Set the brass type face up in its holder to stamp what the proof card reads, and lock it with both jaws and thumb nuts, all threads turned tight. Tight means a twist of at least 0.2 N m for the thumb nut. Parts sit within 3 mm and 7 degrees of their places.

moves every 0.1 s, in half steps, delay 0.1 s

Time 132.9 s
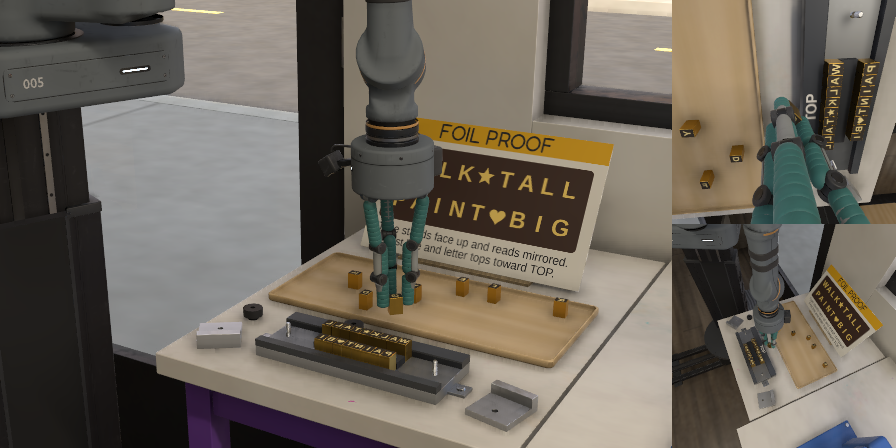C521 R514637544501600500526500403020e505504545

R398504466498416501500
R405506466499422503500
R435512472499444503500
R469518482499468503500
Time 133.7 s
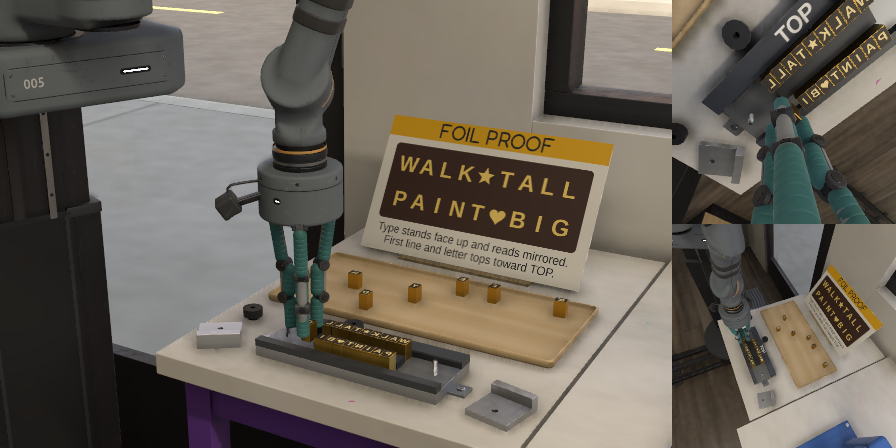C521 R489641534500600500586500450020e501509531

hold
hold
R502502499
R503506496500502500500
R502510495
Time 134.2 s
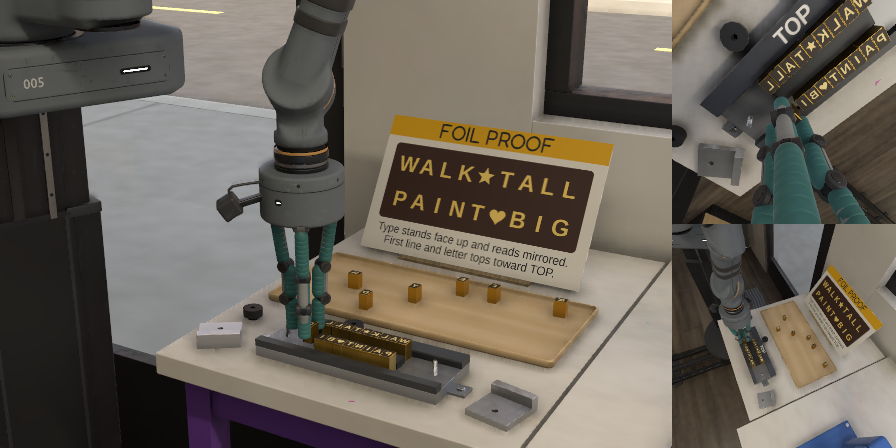C521 R489642534500600500586500449020e501510531

R503510496
R504510498
R504510498
R504508498
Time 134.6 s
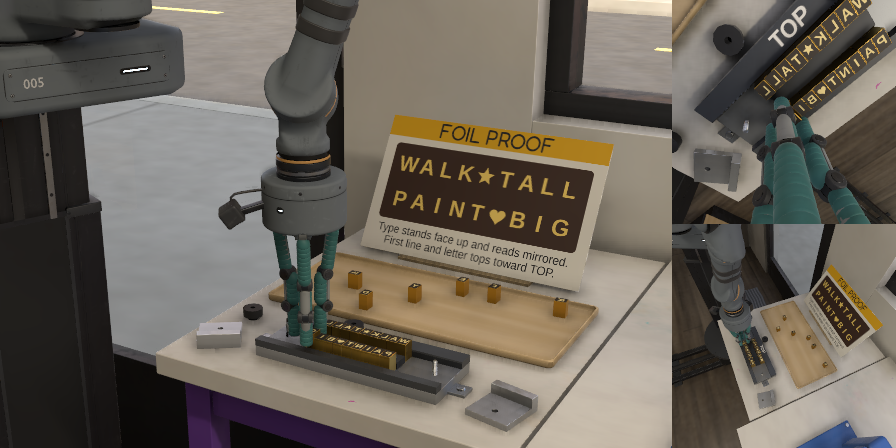C521 R490644533500600500586500449020e502512530

hold
hold
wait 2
R502502499499500498510
R502502499499500498506
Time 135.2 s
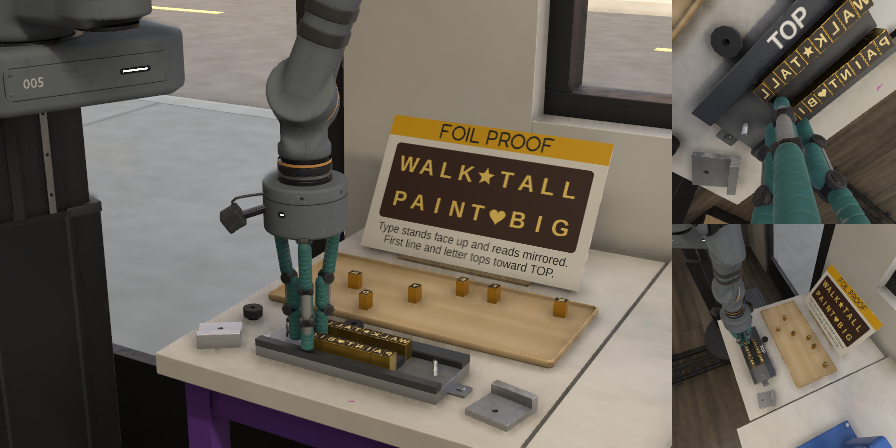C521 R490645533499600500586500449020e502513530

hold
hold
hold
hold
R498486501
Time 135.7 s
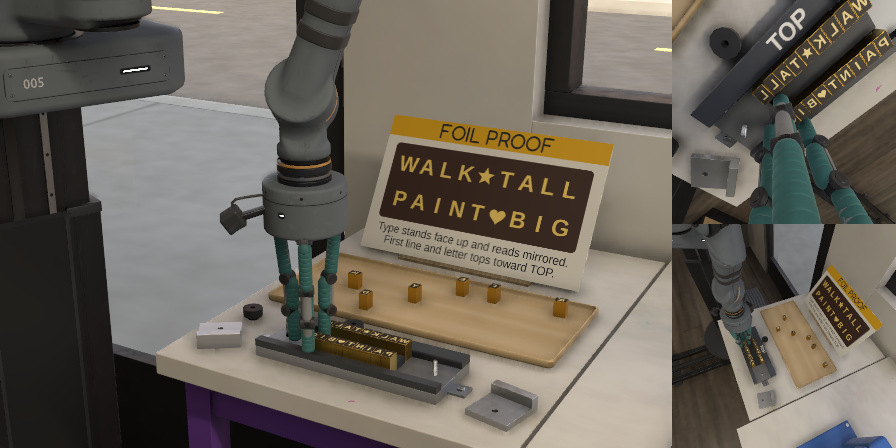C521 R491645533500600500586500449027e502513530

R498472501500500500507
R496474502
R487482504
R462492514501498502500
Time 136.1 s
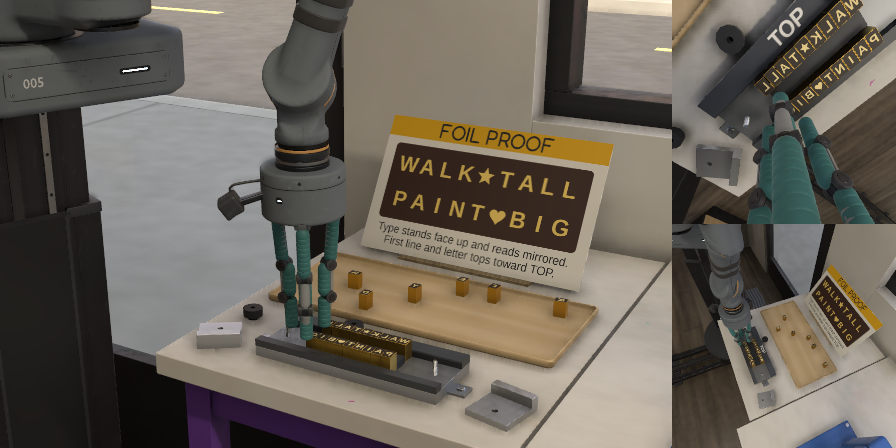C521 R490640533501600500586499449034e501508531

R442498522501496502500
R440500523500494500500
R451502518e495518527
R457502517500496500500e477510543
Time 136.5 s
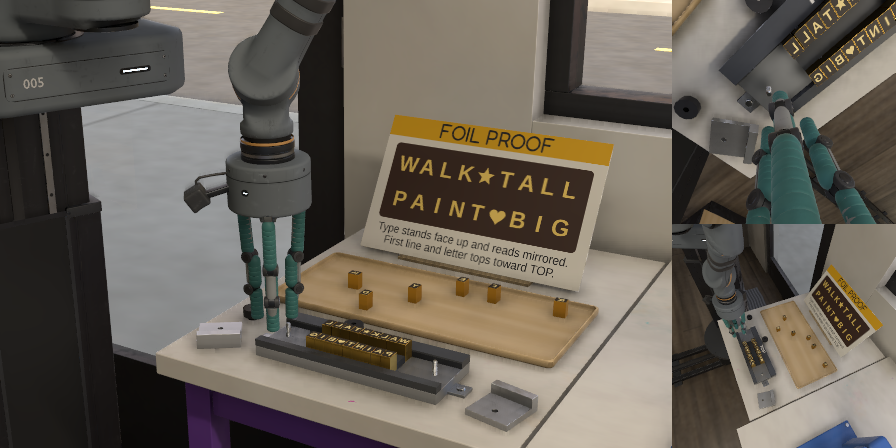C521 R478639537500600500587500451034e502510533

R457500517e465504546
R457500517501496502500e460496540
R456504519501496502500e458504541
R451512522500496500500
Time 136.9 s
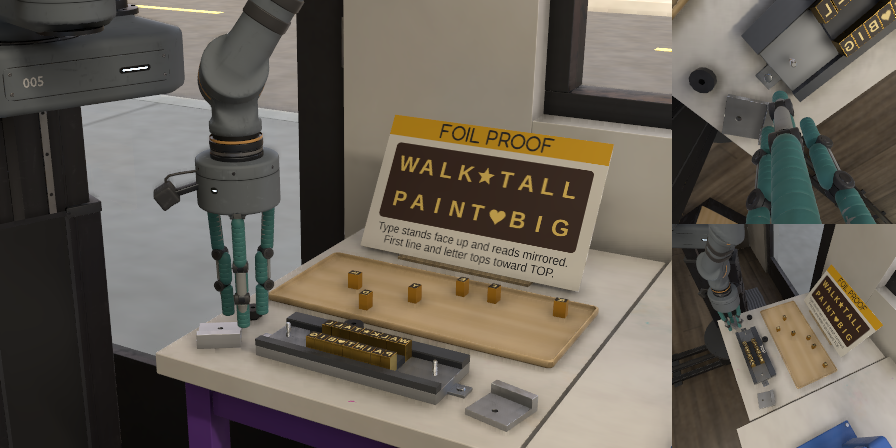C521 R469640541500600499589500454034e495512542

R453516519500496500500
R472516511503496501500
R491512504
R500506500e470490497
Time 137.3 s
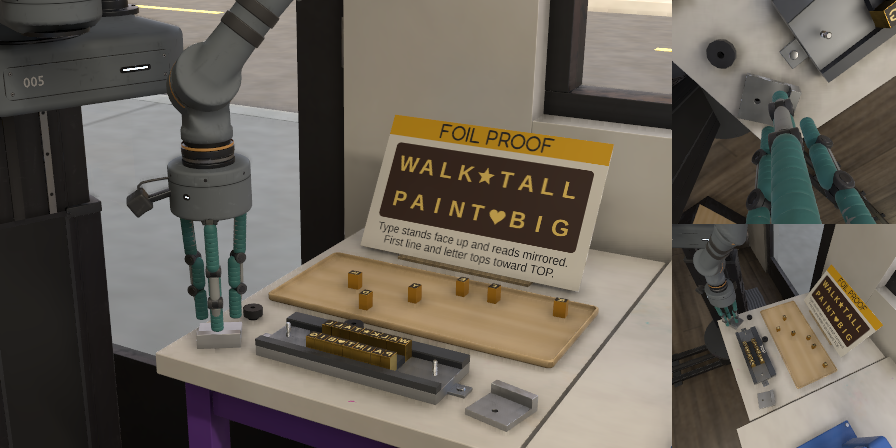C521 R461643544500600500590500456034e491518551

R500502500
Re479488499
Re485492501
hold
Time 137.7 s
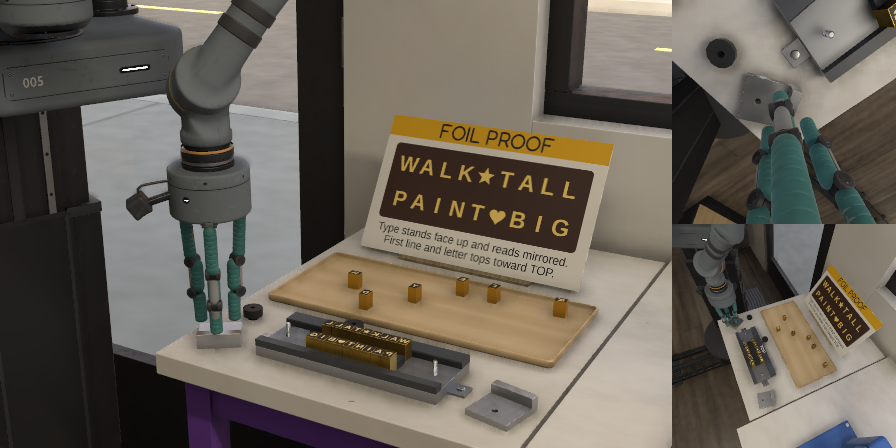C521 R461644544500600500590500456034e488517550

hold
R502510499
R501520497
R501524497
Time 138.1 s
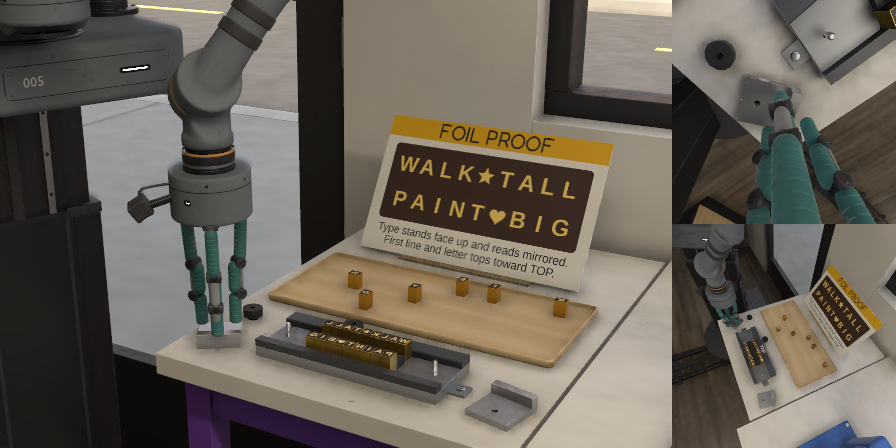C521 R462645544500600500590500456034e488518550

R502522499e483510497
R500512500
hold
hold
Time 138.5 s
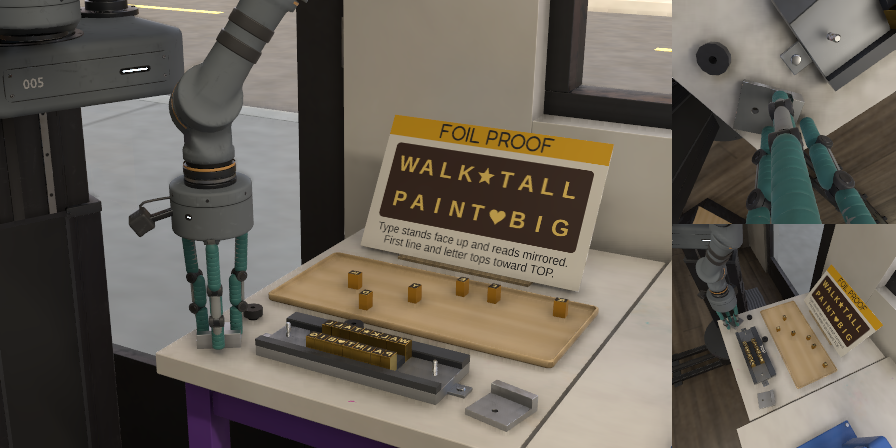C521 R461649543500600500590500456034e486521549

R502500499500500500480
R500500500
Re491496500
hold
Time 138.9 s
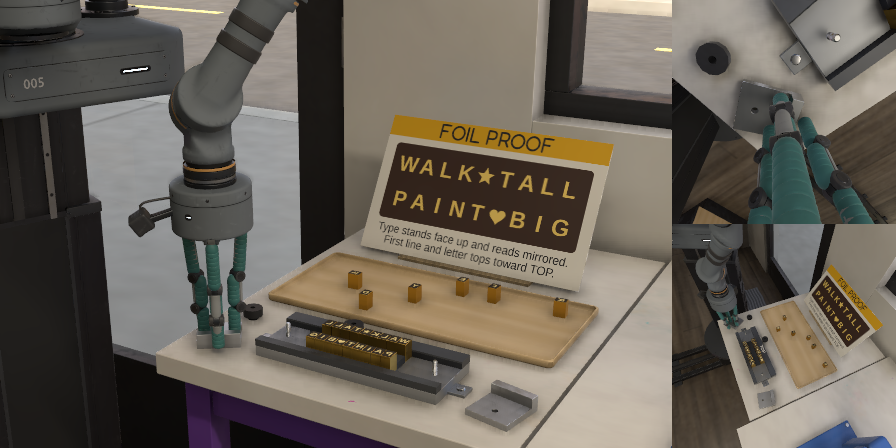C521 R461649543500600500590500456025e486521549

hold
hold
hold
R500500500
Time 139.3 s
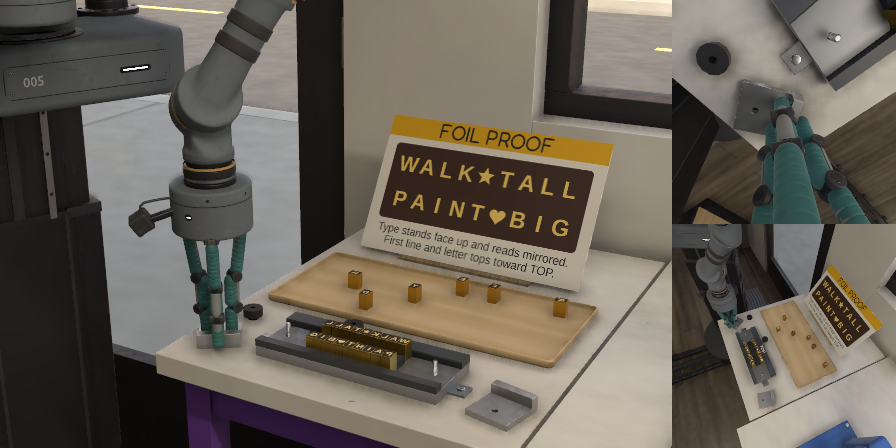C521 R462649543500600500590500456020e485521549

hold
hold
R500482500
R500464500e477454494
R500450500
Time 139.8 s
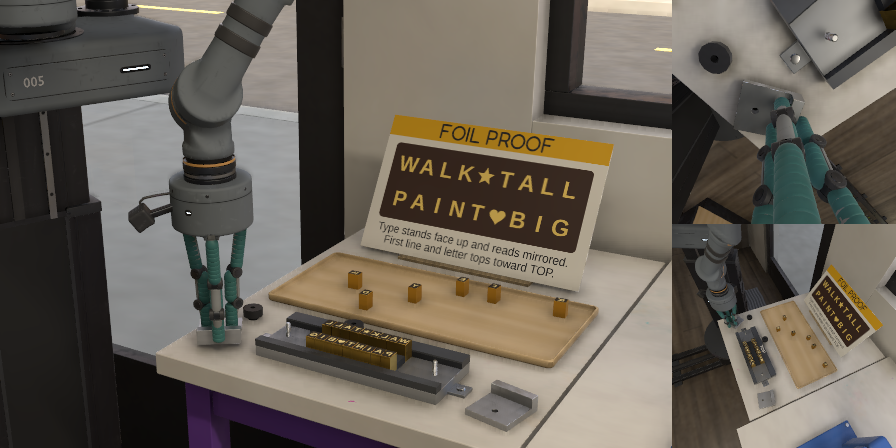C521 R462646543500600500590500456020e485519549

R502448499500496500500e459432489
R521466497498480501500
R541486493498460501500
R570498488500436500500
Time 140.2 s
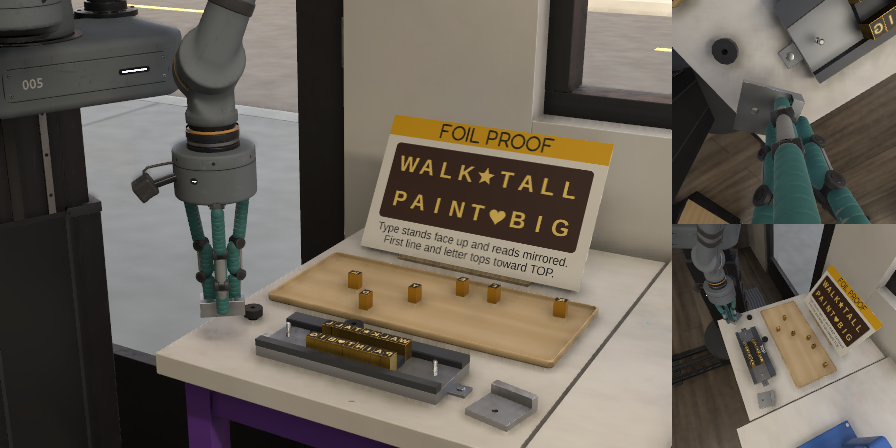C521 R464637543500600500594500466020e478506547

R589500485500418500500
R592498483499414498500
R585498487499418498500
R563502491499438498500
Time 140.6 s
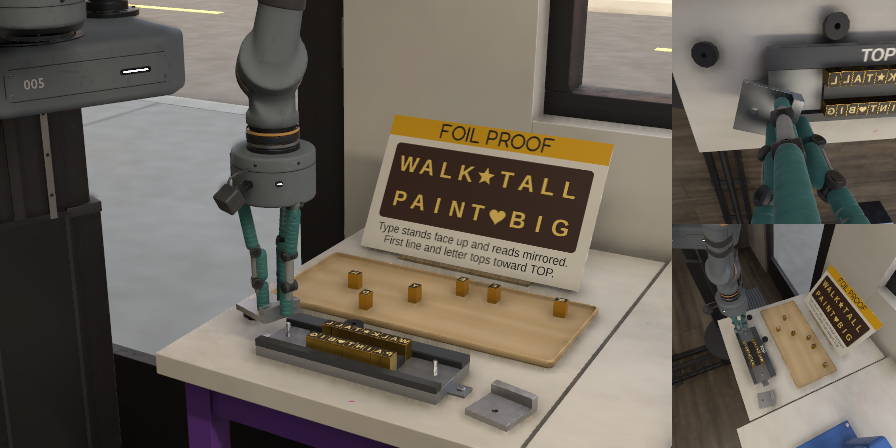C521 R483637540499600501597501525020e484504540

R540504496498462496500
R517504498498482496500
R504504498
hold
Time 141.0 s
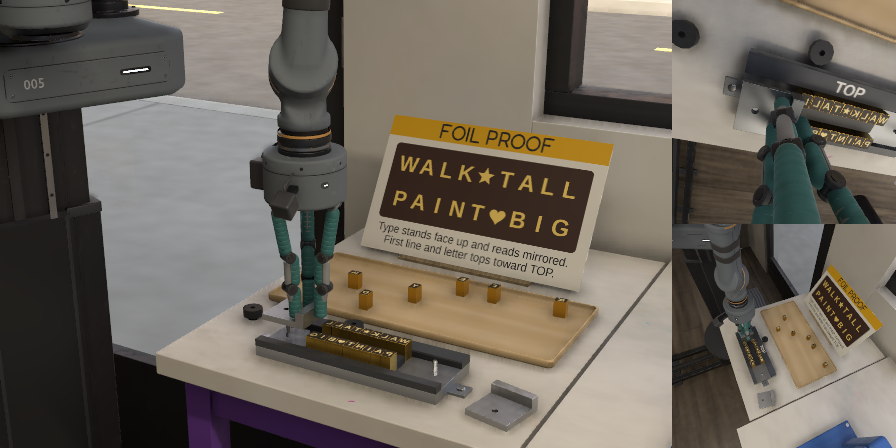C521 R490638539500600500587500549020e486505538

hold
hold
R498500501
hold
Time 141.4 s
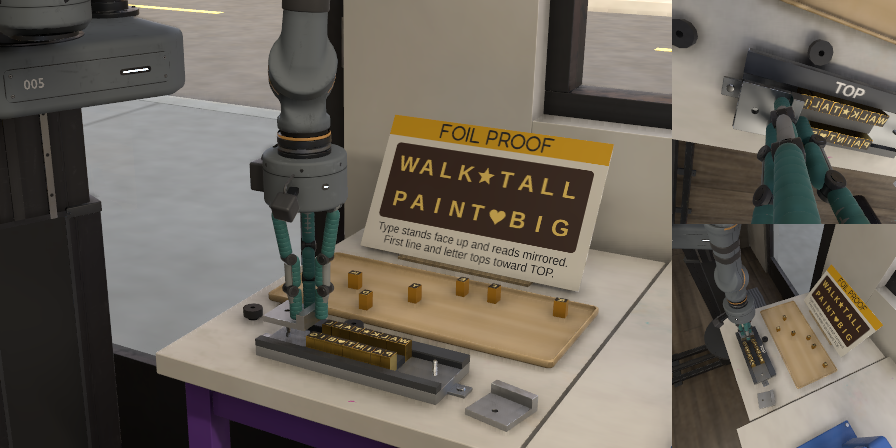C521 R491639538500600500587500549020e486505538

R500504500
R501506497
R501506497
R501506497
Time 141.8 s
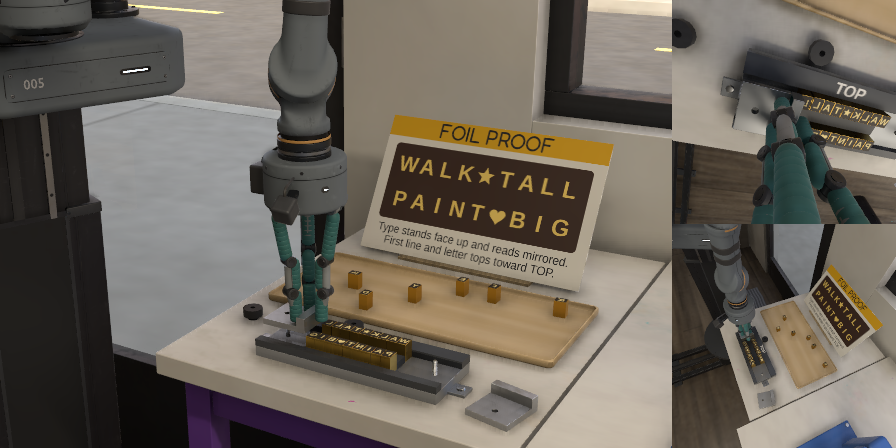C521 R491640538500600500587500549020e486506538

R500508500
R500510500
R500510500
R500510500
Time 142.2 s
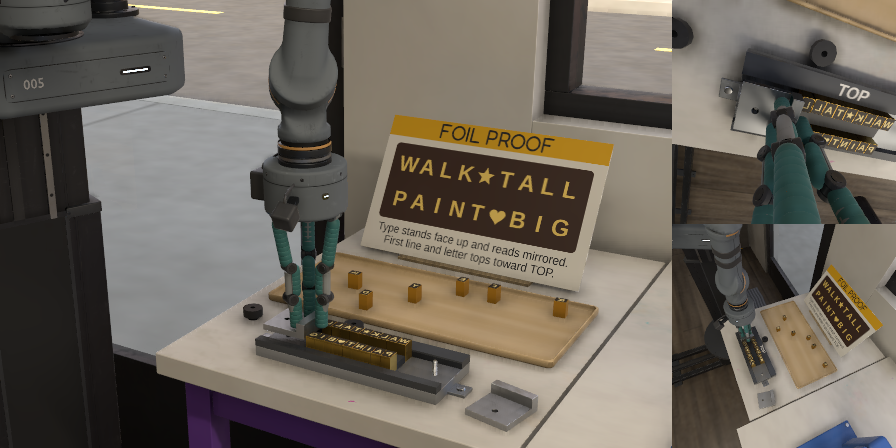C521 R491642538500600500587500549020e487508538

R500510500
R500510500
R502510499
R500510500
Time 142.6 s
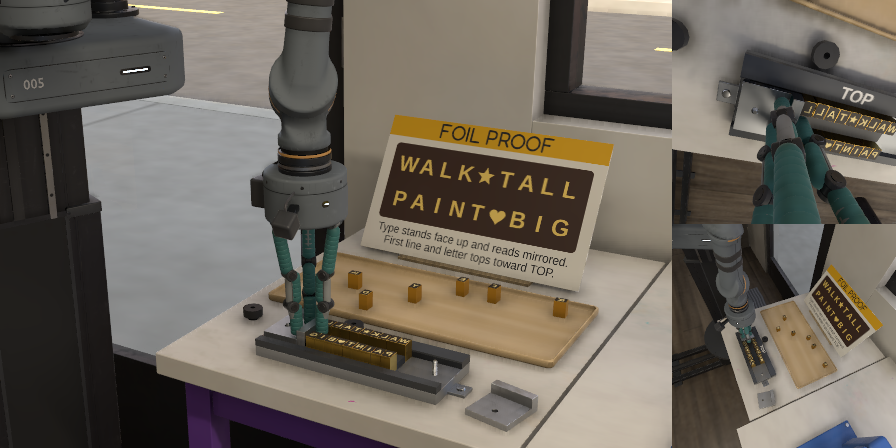C521 R491644538500600500587500549020e488510538

R500506500
hold
hold
R500500500500500500510
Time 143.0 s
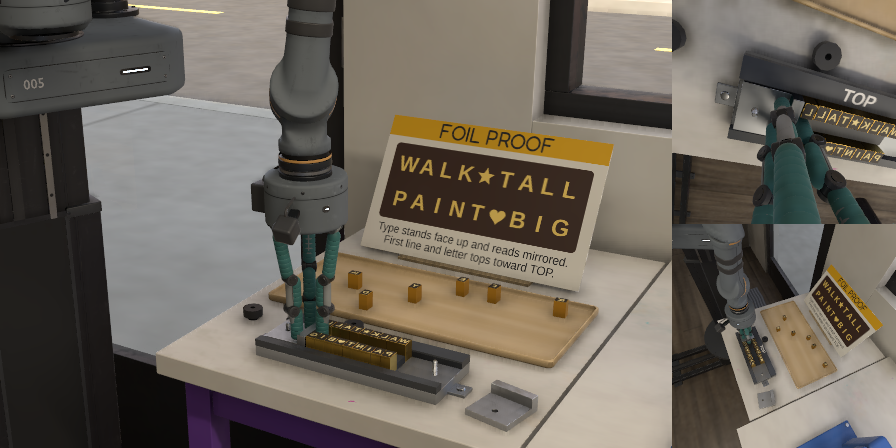C521 R491645538500600500587500549020e488512538

R500500500500500500507
hold
hold
hold
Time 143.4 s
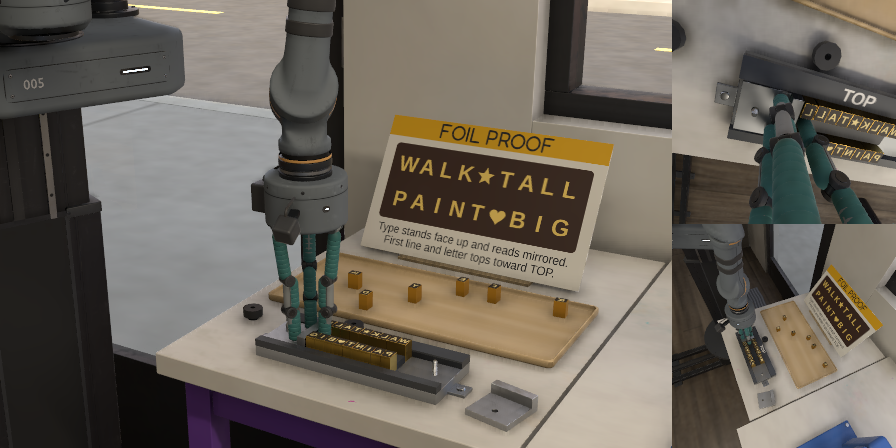C521 R491645538500600500587500549027e488512538

hold
R500486500
R500472500500502500506
R500472500501504502500
R506482495501510502500
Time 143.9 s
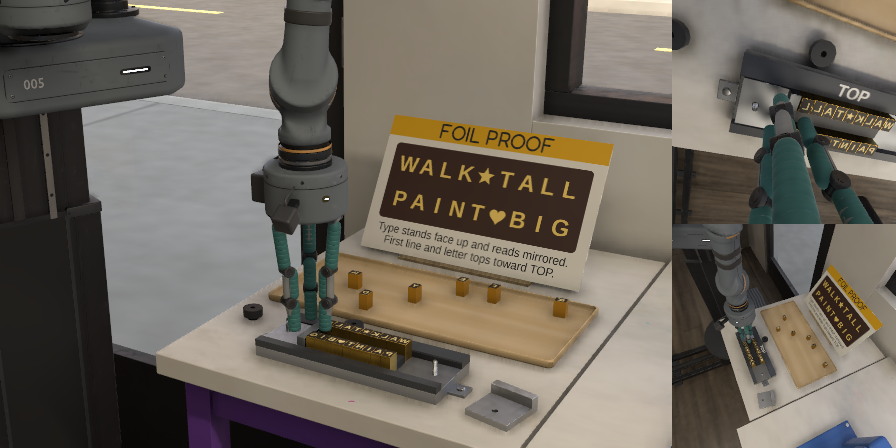C521 R491641538500600500588500548031e487509538

R522492487500530500500
R540498478500552500500
R555500466500576500500
R566500458500594500500
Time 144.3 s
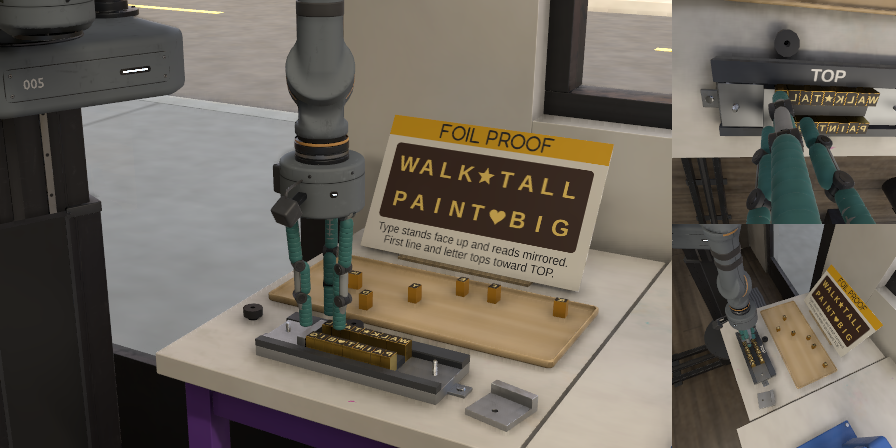C521 R497640534500600500598500520033e488507535

R574500457500602500500
R577500457500604500500e548506476
R574500455500606500500e538508477
R574500457499606498500e520520481
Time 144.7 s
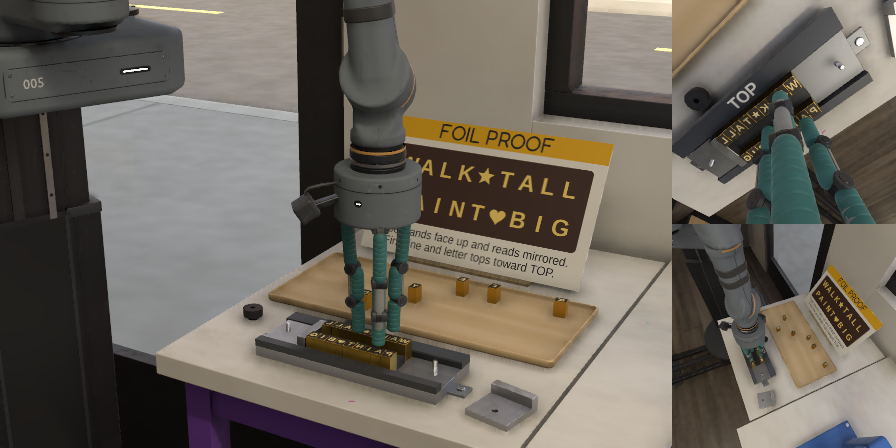C521 R513640525499600501584501445033e496508528

R575498454497606499500
R574498455499606498500
R576500456499604498500
R574500457499604498500
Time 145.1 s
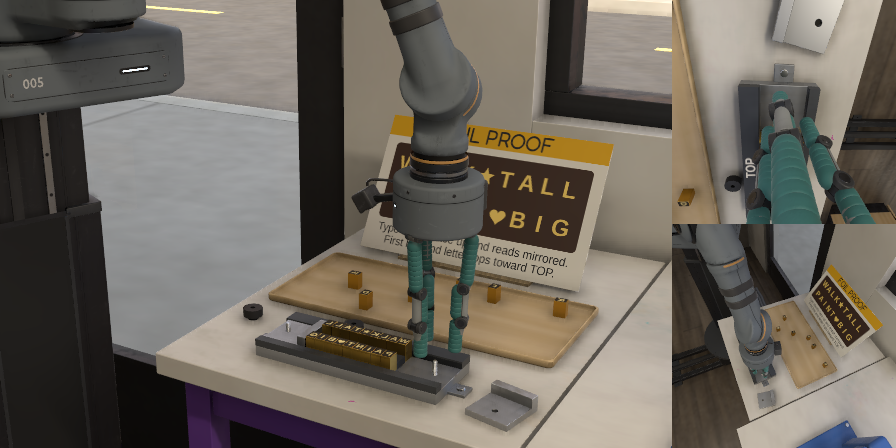C521 R530640515499600501517501401033e500514524

R573500457499602498500
R569502459499594498500
R556510468497574499500
R539518479496552497500
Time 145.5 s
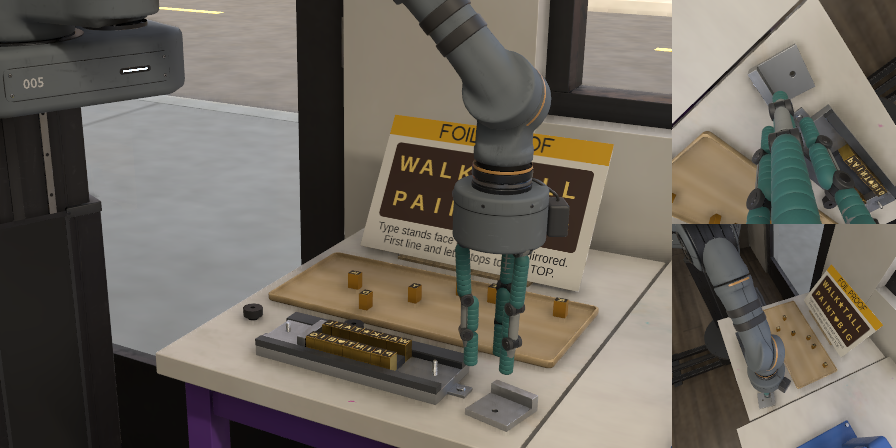C521 R545640507499600501447500415033e503526522

R523520488498528496500
R510516493
R504510498499500498500
hold
